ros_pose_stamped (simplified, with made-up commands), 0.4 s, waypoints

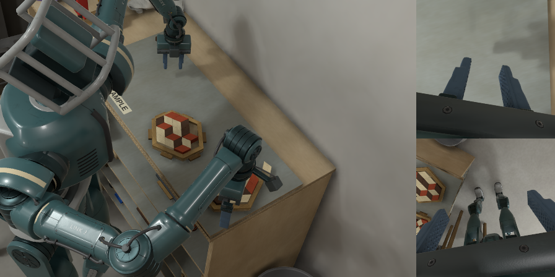R 476 -69 396, 0 0 -100, 0 -100 0, 110. L 135 623 77, 0 1 -100, 94 33 0, 40. Base. Camera 532 -825 1527, -10 63 -77, 96 26 8
right_pose: {position: {x: 0.4761, y: -0.0694, z: 0.3963}, orientation: {x: -1.000, y: 0.000, z: 0.000, w: 0.000}}
right_gripper: {position: 0.1100}
left_pose: {position: {x: 0.1345, y: 0.6228, z: 0.0770}, orientation: {x: -0.577, y: -0.817, z: -0.005, w: 0.003}}
left_gripper: {position: 0.0402}
base: {forward: 0.0000, left: 0.0000, turn_left: 0.000}

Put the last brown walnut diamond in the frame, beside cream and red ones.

right_pose: {position: {x: 0.4762, y: -0.0694, z: 0.3963}, orientation: {x: -1.000, y: 0.000, z: 0.000, w: 0.000}}
left_pose: {position: {x: 0.0777, y: 0.7256, z: 0.0761}, orientation: {x: -0.391, y: -0.920, z: -0.007, w: 0.001}}
base: {forward: 0.0000, left: 0.0001, turn_left: 0.000}
